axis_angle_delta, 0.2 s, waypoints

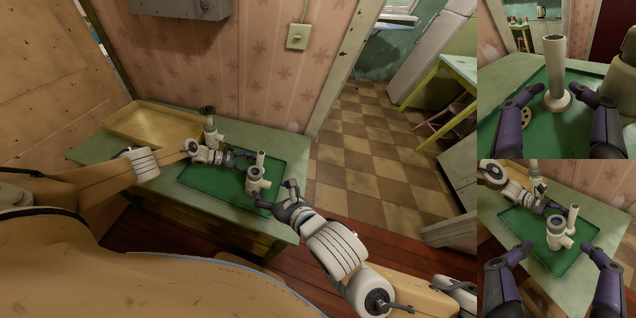R 346 25 195, 64 53 -56, 64 -77 0, 79, tips 0 -48 146, 0 47 146. L 524 124 65, 38 -88 -28, -92 -40 0, 39, tips 0 28 146, 0 -27 146. Base. Head 21 50. Camera 89 29 625, 60 23 -77, 36 -93 0

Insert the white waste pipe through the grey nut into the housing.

right position: 0.1 0.0 0.1; rotation: 0.19 -0.75 0.63 0.5; gripper: 7.9; thumb: 0.0 0.0 0.0; index: 0.0 0.0 0.0
left position: 0.9 -1.8 -0.6; rotation: -0.05 -0.96 -0.28 0.7; gripper: 4.0; thumb: 0.0 0.0 0.0; index: 0.0 0.0 0.0
base: 0.0 -0.1 0.0
head: -0.2 0.0
